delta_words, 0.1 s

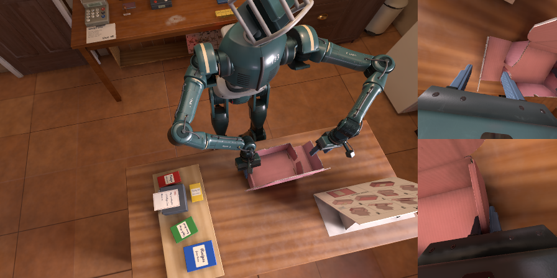R 172 1099 272, 11 90 -42, -97 0 -25, 10. L 497 1010 359, -15 98 -13, -96 -18 -22, 66. Base. Camera 1984, -2 92 39, 100 2 0

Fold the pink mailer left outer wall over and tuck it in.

R down 10 near 2 tipnear 1 close 1 L left 2 down 10 near 2 tipaway 0 B500500500
